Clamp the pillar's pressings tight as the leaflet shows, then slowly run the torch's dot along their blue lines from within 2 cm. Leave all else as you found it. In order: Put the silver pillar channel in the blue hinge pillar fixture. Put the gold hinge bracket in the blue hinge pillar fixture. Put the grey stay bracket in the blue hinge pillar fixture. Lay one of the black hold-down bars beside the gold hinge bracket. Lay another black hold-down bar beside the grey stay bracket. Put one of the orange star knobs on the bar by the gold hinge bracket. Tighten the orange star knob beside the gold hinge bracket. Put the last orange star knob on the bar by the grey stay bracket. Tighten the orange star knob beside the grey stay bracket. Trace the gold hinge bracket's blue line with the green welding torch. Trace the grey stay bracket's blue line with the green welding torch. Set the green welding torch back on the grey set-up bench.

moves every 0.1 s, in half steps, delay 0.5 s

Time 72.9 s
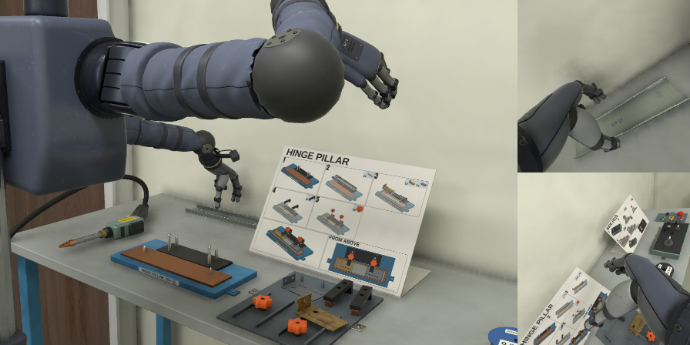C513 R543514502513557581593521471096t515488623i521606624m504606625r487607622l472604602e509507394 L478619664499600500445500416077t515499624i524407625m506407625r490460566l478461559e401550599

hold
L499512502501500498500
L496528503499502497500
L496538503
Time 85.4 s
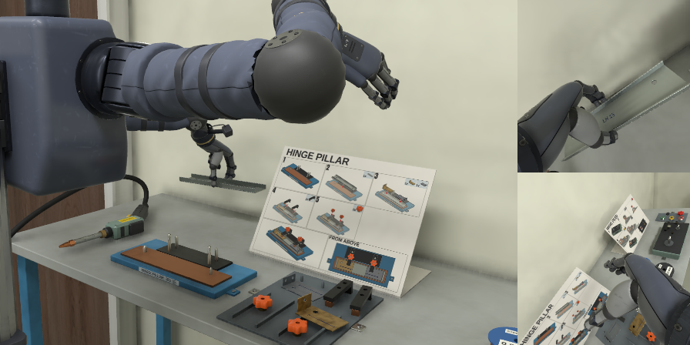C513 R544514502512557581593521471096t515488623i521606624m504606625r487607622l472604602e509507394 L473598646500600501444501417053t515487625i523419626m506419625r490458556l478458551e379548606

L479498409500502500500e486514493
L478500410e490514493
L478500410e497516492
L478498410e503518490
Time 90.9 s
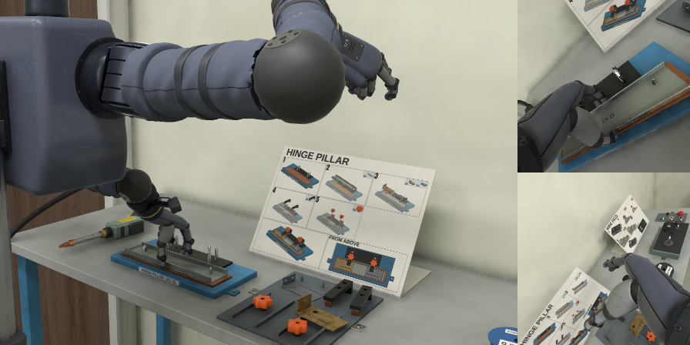C513 R544514502513557581593521471096t515488623i524605624m506606625r490540568l478538564e509507394 L452624558499600501441500419053t516487625i523420625m506420625r490458556l478458551e374574588

Rl501500500
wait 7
R497508501497510501500t500503501i500494501m500497500 Lt501483498i500507500m500510498
R495518502495520502500t500511501i500485501m500488500 L500502500t500493500i500503500m500504500
R491528504493530505500t500512501i500486501m500488500 Lt500501500i500499500m500499500
R490534506490538506500t500513500i500489500m500488500 Lt500502500i500498500m500498500
R492532507490538506500t500511500i500489500m500488500 Lt500503500i500497500m500497500
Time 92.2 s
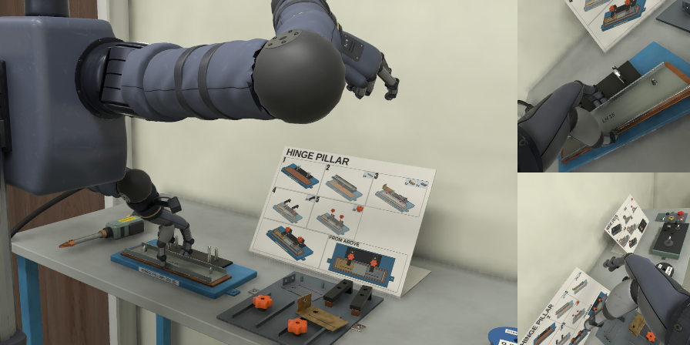C513 R544514502513557581593521471096t515488623i524605624m506606625r490540566l479539560e509507394 L452624558499600501441500419053t516487625i523420625m506420625r490458556l478458551e374574588

R494528508493534505500t500513500i500489500m500488500 L500500500t500504500i500496500m500496500
R492526507493530505500t500514500i500489500m500488500e544514572 Lt500509500i500489500m500491500r500502503l500501501e500500500
R488522505494524504500t500511500i500488500m500488500e528486550 L500496500t500507499i500487499m500493500r500502506l501502505e500500500
R492516503495518502500t500510500i500487500m500488500e514466530 L499492502t500504500i500489499r500502506l500501504e501498503
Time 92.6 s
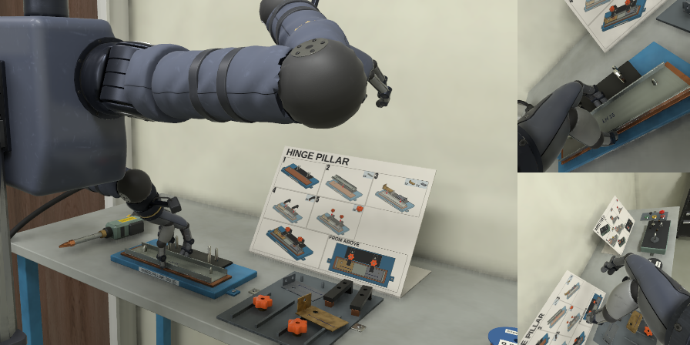C513 R542520502527562574585521451076t515501624i524590626m506594625r490540566l479539560e520511405 L452624558499600501441500419056t515489625i523418626m507418625r490458556l478458551e374574588

R493514501496514503500t500509500i500494500m500488500e505458516 L498488499i500499500r500500503l500501503
R495512502498514504500t500510500i500494500m500495500e503452517 L498486499i500503500r500500502l501502503
R497512501496514503500t500503500m500495500e502450519 L500486500r500500502l501502503
R498512499495514504500t500504500m500496500e501456516 L500488500
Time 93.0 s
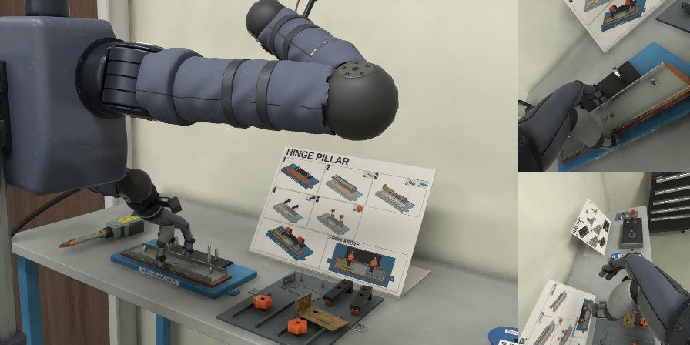C513 R541526503540566564571521433045t515516624i524575626m506578625r490540566l479539560e530513420 L452624558499600501441500419073t515497625i523409626m507410625r490459559l478460552e374574588

R497514501495514504500t500502499i500497499m500498499e502464521 L501486503r500500502
R494522504495524506500t500501500i500499500m500499500e504446545 L491472513499504497500r500500502l500499501
R490534506492538507500t500502499i500498499m500498499e508430572 L476454533498510495500
R489538508491546509500t500507499i499497499m500496499r500500498l500500498e505432588 L462450557499518493500l500499501
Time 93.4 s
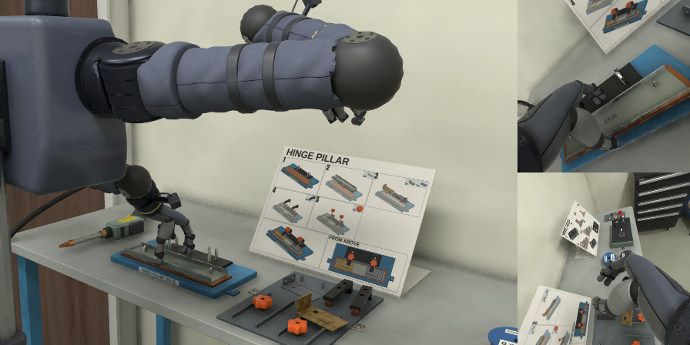C513 R540529503546568557563521425025t515526625i524566626m506568625r490540566l479539560e531503424 L452621558499600501441500419074t515498625i523408625m507409625r490460563l479462557e374573588

R487542512491550509500t500500501i500501500m501500500r500500499l500499500e506450589 L451456574500522491500
R488542510492550512500t500501500i500501500m500501500r500500501l500499500e503464582 L444462579499526488500
R490542506494548512500t500498501i500502501m500502501l500500501e499474572 L445462577499526488500
R491542504497548514500r500500501e501492559 L446462576501526489500
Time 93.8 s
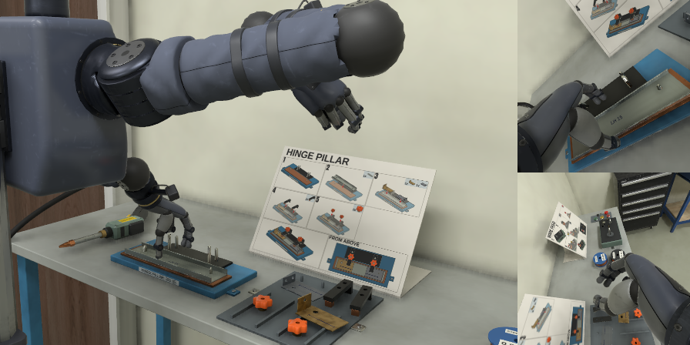C513 R540534503552572545547520414021t515528624i524564625m506565625r490540566l479539560e532492433 L450615561501600501438501421074t515498625i523409625m507409625r490460566l478461559e370569592

R493542505499548515500t500499500e506510550 L447462576500526491500
R493544505500546513500e508520542 L448462579498526490500
R495544506500546513500e508522533 L448464579499526488500
R495540506500544513500e508524524 L449466573499524488500
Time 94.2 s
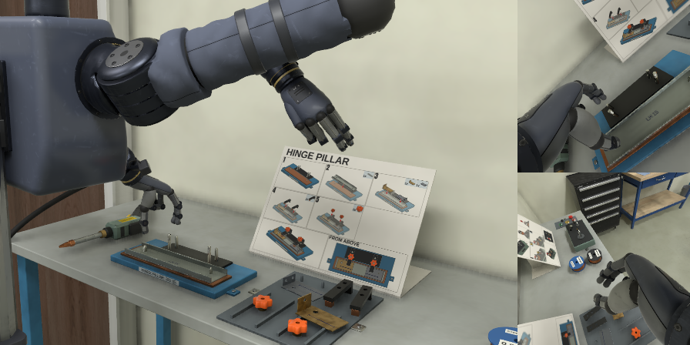C513 R538543505559579520510517402019t515530624i524564625m506564625r490540566l478539560e533483451 L439606578509600500425506434074t515498625i523409625m507409625r490460566l478461559e345550600

R494536504503540513500e506524519 L453468566498522490500
R495534502503536511500e505520512 L458470560498520490500
R497528501503530508500 L467474551499516493500
R498524504504526506500 L473478544501514494500
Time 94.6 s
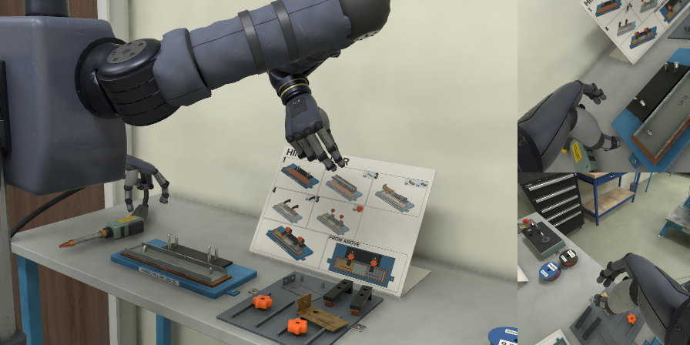C513 R536553505554584498473515405020t515529624i523564626m506565625r490540566l478539560e534486460 L428598595515599498414512450074t515498625i523409625m507409625r490460566l478461559e323529597

R498522504504524506500 L473482540500514496500
R497522501504524506500 L473484540500512496500
R497524501504528506500 L472484542498514495500
R496526503505530507500 L470486541499516493500
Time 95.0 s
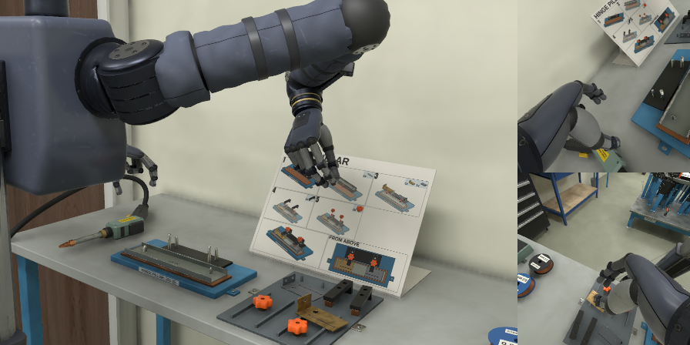C513 R534560505545588486447513416020t515529624i523564626m506565625r490540566l478539560e535490463 L419591608521598494409518463074t515498625i523409625m507409625r490460566l478461559e313518590

R496530503507534508500 L475490536501514494500
R496536503507540508500 L486508522500508496500
R496542503509544509500 L495522509
R496544503512548508500
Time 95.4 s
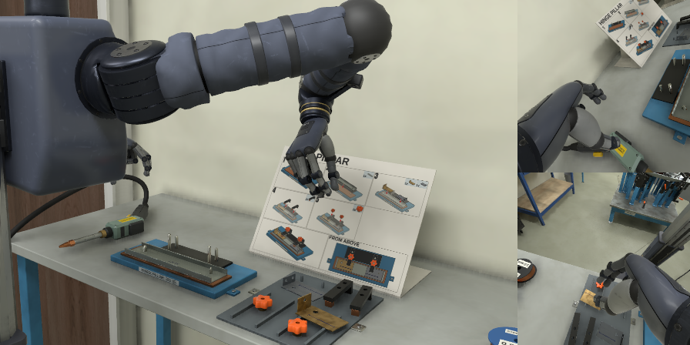C513 R533566506537591480431512429020t515529624i523564626m506565625r490540566l478539560e536494463 L413588617524597492406521471074t515498625i523409625m507409625r490460566l478461559e311516587

R495544502512548508500 L501504498
R494542499512548508500
R494542499512548506500
R493544501513548505500
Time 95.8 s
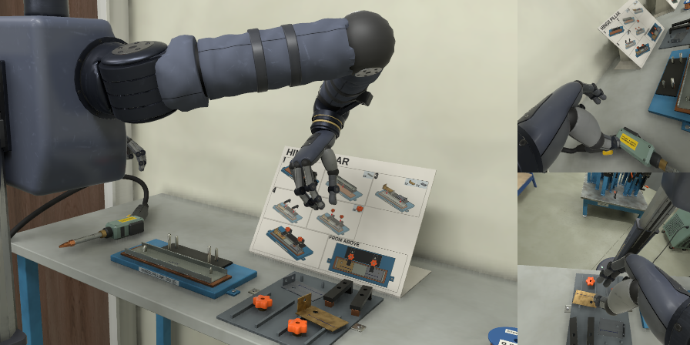C513 R532574506524594475413510453020t515529624i523564626m506565625r490540566l478539560e538500461 L409589623527596490406524478074t515498625i523409625m507409625r490460566l478461559e311516588

R493544501514546503500
R493542501515546501500
R494542499513548500500 L500500500
R492544498513548500500
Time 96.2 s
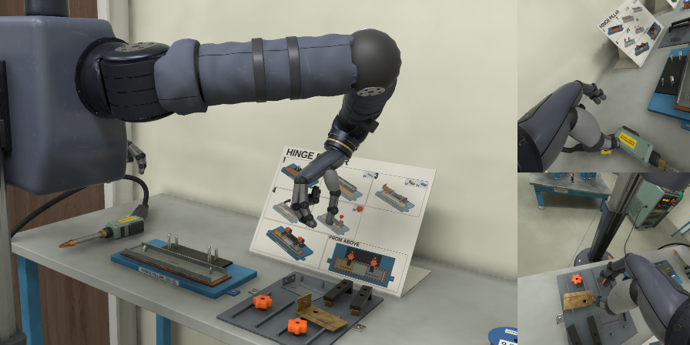C513 R530583507510597477401508488020t515529624i523564626m506565625r490540566l478539560e538506453 L409589622527596491406524478074t515498625i523409625m507409625r490460566l478461559e311516588

R492544498514548498500
R491542500515548497500
R491544500514546498500
R491546500514544498500
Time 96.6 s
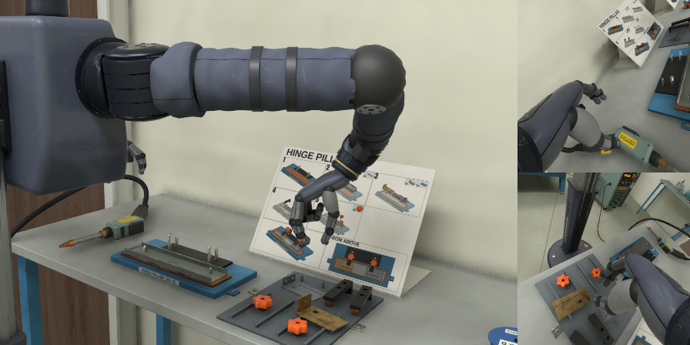C513 R528593507502599485403506525020t515529624i523564626m506565625r490540566l478539560e538511443 L409589622527596490406524478074t515498625i523409625m507409625r490460566l478461559e311516588

R494546499513538497500
R496542498508522497500
R498536499503508499500
R497520501
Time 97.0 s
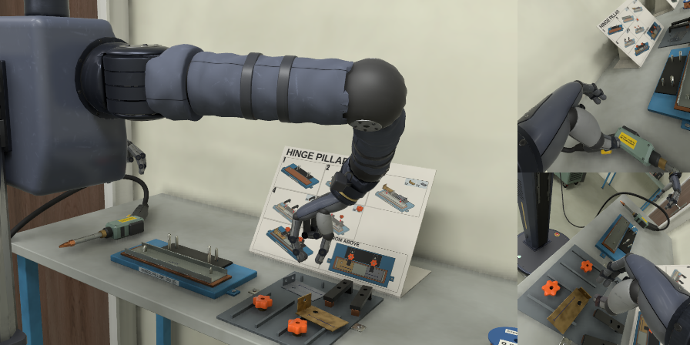C513 R527603508499600494418503558020t515529624i523564626m506565625r490540566l478539560e535515432 L409589622527596491406524478074t515498625i523409625m507409625r490460566l478461559e311516588

R499506502
hold
hold
hold
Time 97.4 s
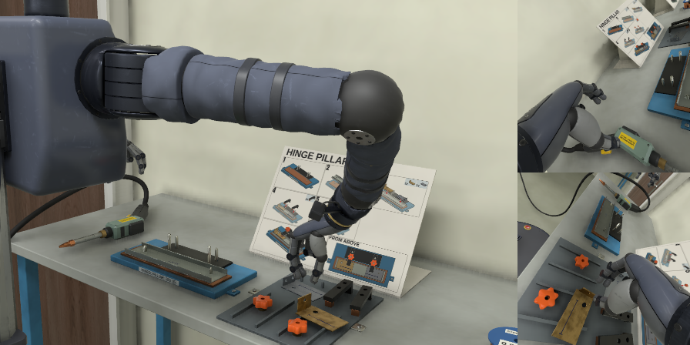C513 R526612508500600500431500572020t515529624i523564626m506565625r490540566l478539560e534518429 L409589622527596491406524478074t515498625i523409625m507409625r490460566l478461559e311516588

R498514499
R497530501
R497538501500502500500
R497538501
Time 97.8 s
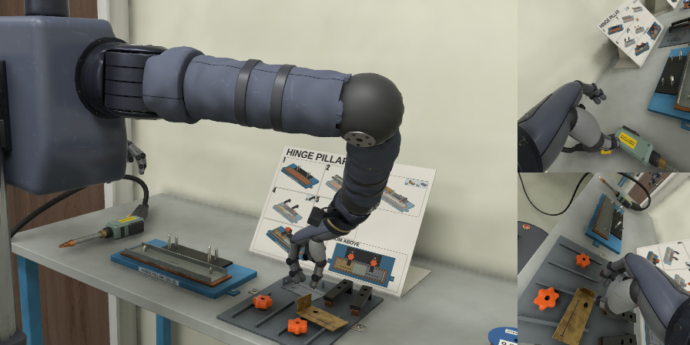C513 R526612508500600500431500572020t515529624i523564626m506565625r490540566l478539560e534519430 L409589622527596491406524478074t515498625i523409625m507409625r490460566l478461559e311516588

R498536499
R500528500
R500514500
R500504500
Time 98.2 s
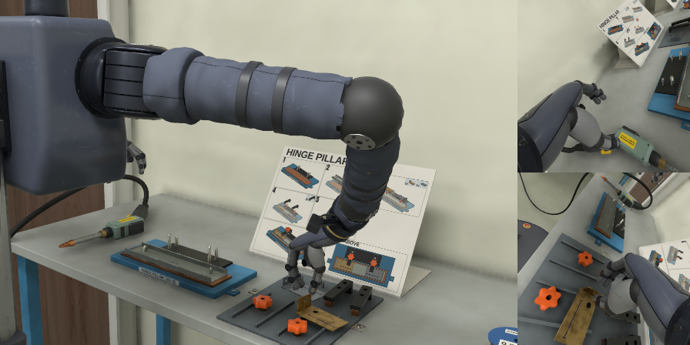C513 R525618508500600500431500572020t515529624i523564626m506565625r490540566l478539560e534521432 L409589622527596491406524478074t515498625i523409625m507409625r490460566l478461559e311516588

hold
hold
Rt500504500i500495500m500496500
Rt500505500i500494500m500495500
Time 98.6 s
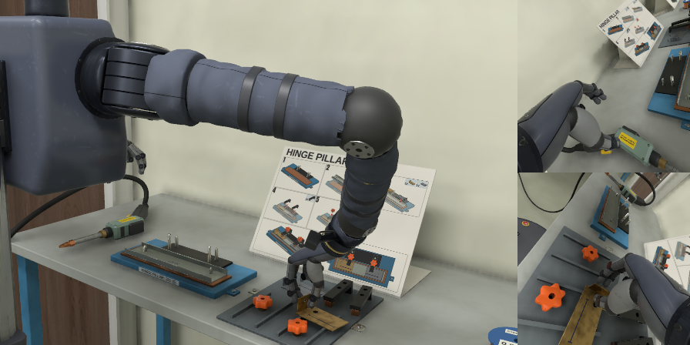C513 R525624508500600500431500573020t515529624i523564626m506565625r490540566l478539560e535524434 L409589622527596491406524478074t515498625i523409625m507409625r490460566l478461559e311516588

Ri500494500m500495500
Rt500504500i500494500m500495500
Rt500504500i500494500m500495500
Rt500504500i500493499m500495500
Rt500504500m500495500
Rt500504500i500498500m500495500
